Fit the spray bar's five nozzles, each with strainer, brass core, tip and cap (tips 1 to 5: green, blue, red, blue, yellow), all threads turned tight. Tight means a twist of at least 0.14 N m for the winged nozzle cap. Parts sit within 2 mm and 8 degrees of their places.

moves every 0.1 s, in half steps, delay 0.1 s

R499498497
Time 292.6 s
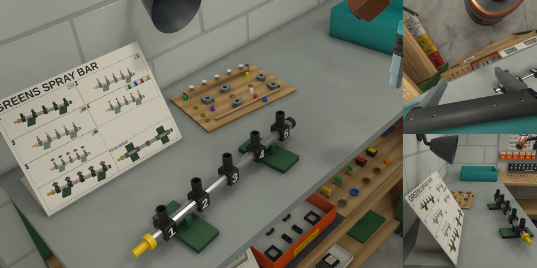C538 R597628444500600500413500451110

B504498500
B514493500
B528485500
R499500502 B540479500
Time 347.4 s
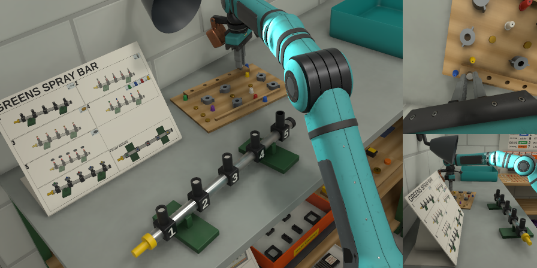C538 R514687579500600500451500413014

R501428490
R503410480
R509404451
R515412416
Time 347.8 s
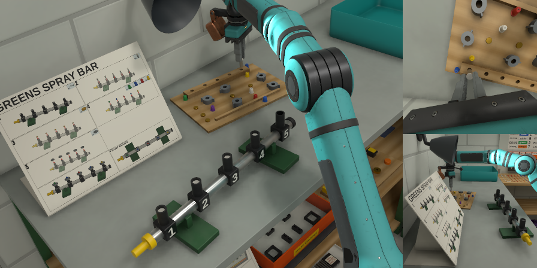C538 R514679578500600500451500413014

R521424383
R525438360
R528452349
R528464342
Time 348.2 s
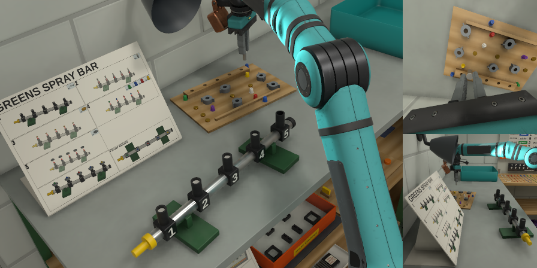C538 R517667562500600501451501413014

R529472339
R528476337
R528480337
R530482337
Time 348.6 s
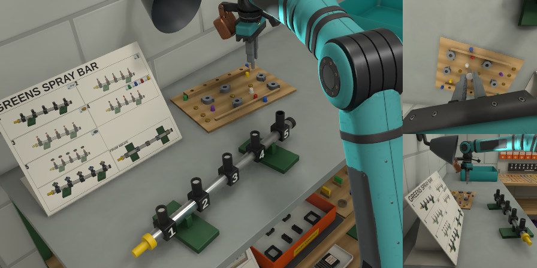C538 R522662538500600501451501413014

R531484338
R531486338
R531488338
R530490341
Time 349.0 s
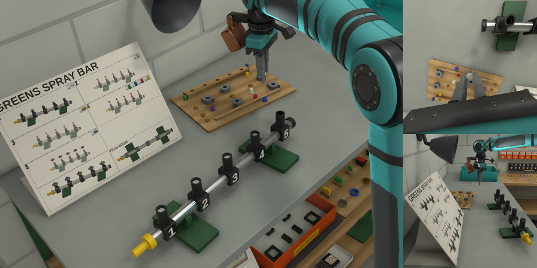C538 R526660512500600501451501413014

R527494352
R523498370
R518506401
R512510431
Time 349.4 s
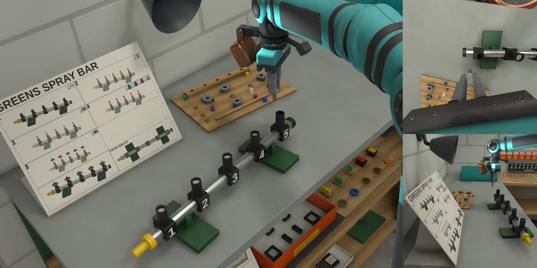C538 R531659489500600501451501413014

R506510462
hold
hold
hold
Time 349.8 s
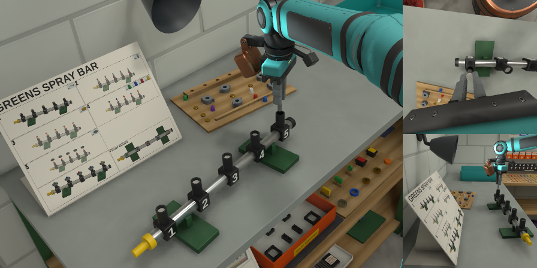C538 R532661480500600501451501413014

R501498497
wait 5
R501504497
R501512497
R501520497
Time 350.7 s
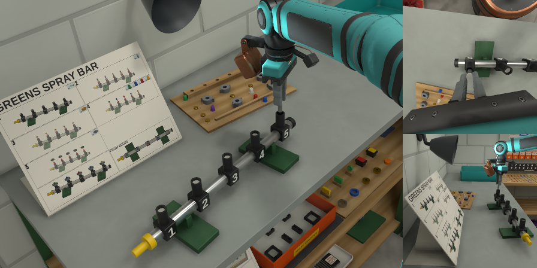C538 R532661480500600500451500413014

R501526497
R501528497
R501528497
R501526497
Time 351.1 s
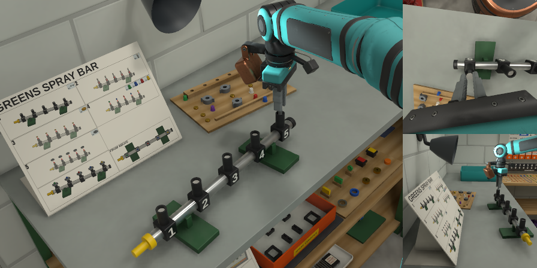C538 R532666480500600500451500413014

R499520498
R500512500
hold
hold
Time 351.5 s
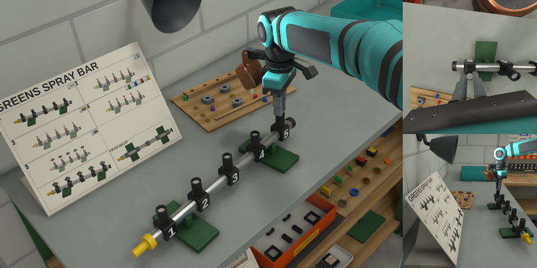C538 R532669480500600500451500413014

hold
R501498497500500500508
hold
hold
hold
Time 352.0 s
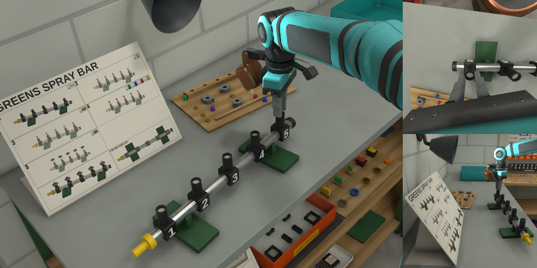C538 R533669480500600500451500413022

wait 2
R496486500
R488478507
R464484522
R440502540500500500504
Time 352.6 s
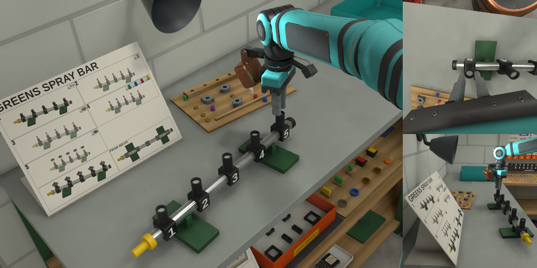C538 R532667480500600500451500413022

R411524559
R392540572
R377548583
R370552587
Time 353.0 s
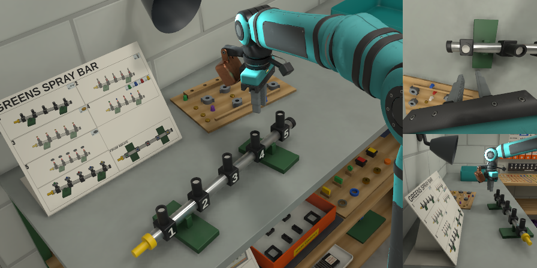C538 R518671490501600500451500413026

R368556588
R370558587
R379558579
R395554570
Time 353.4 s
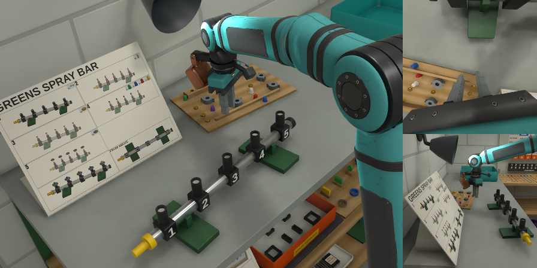C538 R497680504501600500451500413026

R421548551
R448540534
R473526517
R488514507
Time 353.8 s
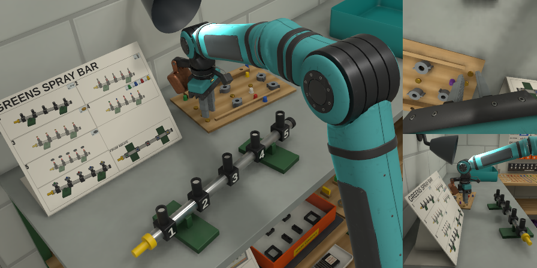C538 R485688513501600500451500413026

hold
hold
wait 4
R502506499
R503516498
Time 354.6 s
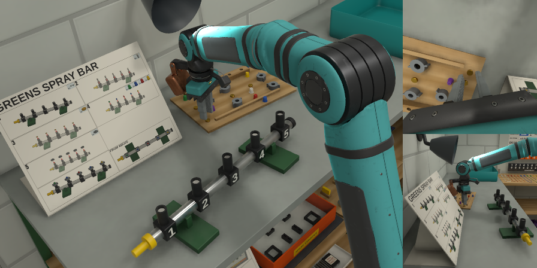C538 R483690513500600500451500413026

R503522498
R501524497
R501516497
hold
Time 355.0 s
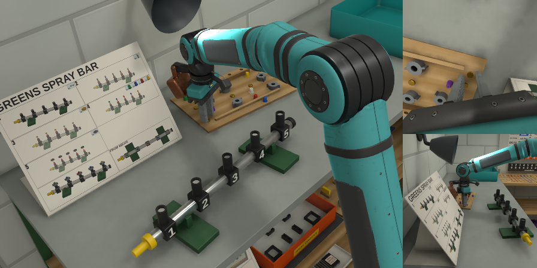C538 R484693513500600500451500413026

hold
R502498499500500500486
hold
hold
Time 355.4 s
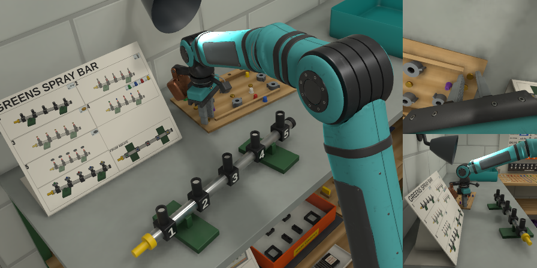C538 R484694513500600500451500413018

hold
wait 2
R499478498
R500458496
R507440480
